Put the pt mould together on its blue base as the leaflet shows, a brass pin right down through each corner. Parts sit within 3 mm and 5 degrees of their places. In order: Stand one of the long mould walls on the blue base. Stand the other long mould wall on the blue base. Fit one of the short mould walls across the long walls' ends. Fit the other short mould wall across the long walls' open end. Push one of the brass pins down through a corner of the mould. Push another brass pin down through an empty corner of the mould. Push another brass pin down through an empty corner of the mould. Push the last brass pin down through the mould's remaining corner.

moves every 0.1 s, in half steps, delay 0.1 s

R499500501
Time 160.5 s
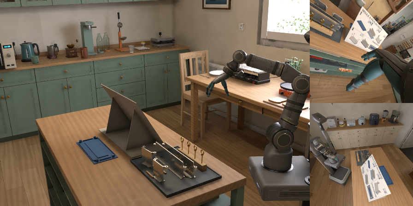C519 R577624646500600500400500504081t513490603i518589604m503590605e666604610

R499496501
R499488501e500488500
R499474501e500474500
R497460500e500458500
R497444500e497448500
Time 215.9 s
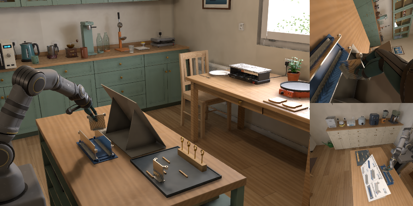C519 R422640619542590513478496597000t513529605i518542605m504541606e393567518

R414508597503448497500
R436520572503462497500
R459526546501474499500
R480522522
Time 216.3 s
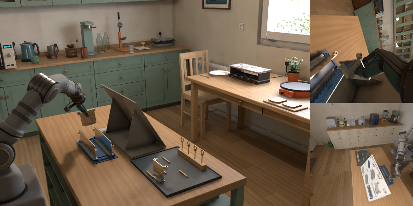C519 R408641635538589525451496587000t513529605i518542605m504541606e401576527

hold
hold
R500500500501500501500
hold
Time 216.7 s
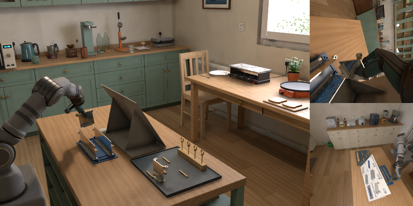C519 R406644639537589528446496584000t513529605i518542605m504541606e402580530

hold
hold
R498504496501500499500
R496510496502498494500
R496518496
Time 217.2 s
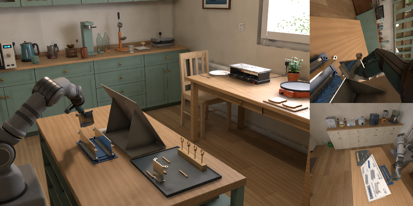C519 R405644639537589528446496584000t513529605i518542605m504541606e402580530

R497520497
R497518497500500500500
R497514497499500504500
R503516500494500513500
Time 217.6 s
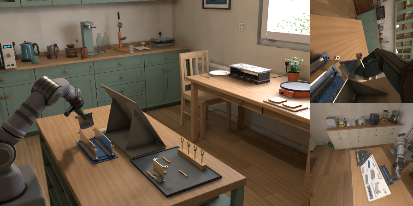C519 R405647638539588529446496584000t513529605i518542605m504541606e401579530

R510522504487500521500
R512534505487500518500
R509546505488500511500
R503556503490500502500
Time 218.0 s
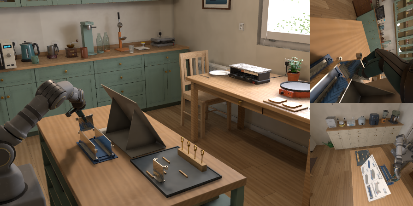C519 R405650639532592525446496584000t513529605i518542605m504541606e405584532

R500562503490500496500
R500558503490500496500
R499550501493500496500
R500536500
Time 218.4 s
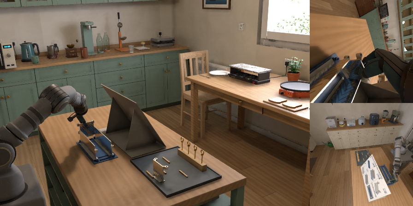C519 R405659639531593520446501584000t513529605i518542605m504541606e405589536

R500524500
R500512500499500499500t501509497
hold
R499500501
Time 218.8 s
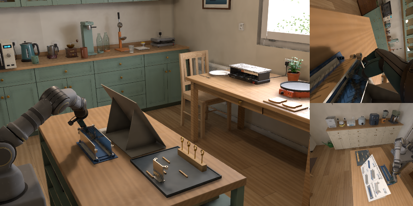C519 R405664640532593518446503584000t513529605i518542605m504541606e404591538

R497500503
R500504500506500502500
R501506496509500505500
R505506491512500508500
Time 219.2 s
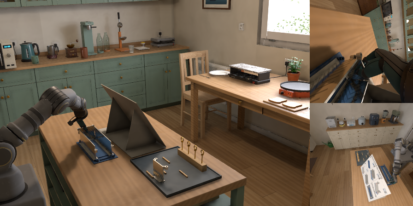C519 R405665640533593518446503584000t513529605i518542605m504542606e404591538

R505504491512500508500
R505504491
hold
R501500496
